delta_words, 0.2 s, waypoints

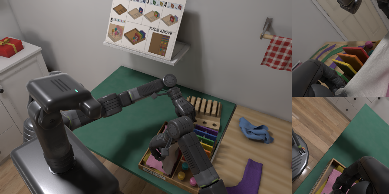R 41 833 540, 18 98 -10, -86 21 46, 0, tips 14 44 122, 22 55 125, 4 55 125, -12 51 122, -28 52 109. L 162 840 723, 17 95 -26, -51 31 80, 0, tips 16 -45 123, 22 -57 126, 4 -55 124, -13 -51 122, -28 -53 109. Base. Camera 956, -2 67 74, 100 3 0

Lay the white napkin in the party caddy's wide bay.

R left 10 down 9 away 4 tipright 1t503515494i498489496m500496499r500499500l500500500 L left 10 down 9 away 5 ccw 1t502484493i498513495m499503499r500500500l500499500 B500500500
